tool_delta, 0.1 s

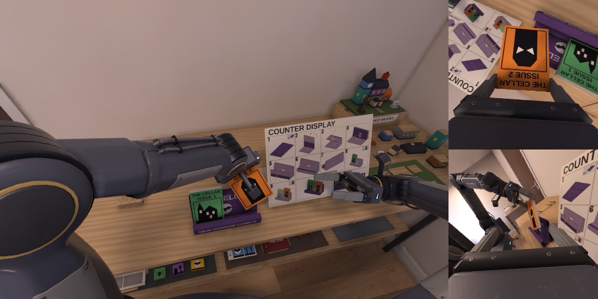R 294 490 355, -100 0 5, 4 48 88, 110. L 48 490 410, 20 84 51, -86 40 -32, 105. Base. Camera 1481, 0 70 72, 100 0 0

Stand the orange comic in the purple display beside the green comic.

R500500500500500500500 L516502513481486526494 B500500500
